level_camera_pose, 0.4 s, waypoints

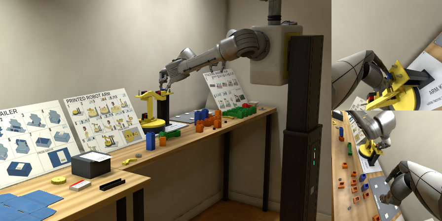R 311 283 2666, 0 100 -1, -100 0 -9, 26, tips 14 21 134, 17 80 135, 7 47 80, -11 44 71. L -11 372 2508, -27 89 -36, 82 1 -57, 7, tips 16 -35 134, 17 -68 135, 7 -48 67, -11 -47 60. Base. Camera 604, 0 20 98, 100 0 0
R578571916500600499400500491026t500500500i500500500m500500500r500500500 L497593877473589464582501443007t500500500i500500500m500500500r500500500 B500500500

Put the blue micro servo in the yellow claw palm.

Rt500499500m500501500r500501500 L497593877473589464582501443009t500501500i500499500r500501500
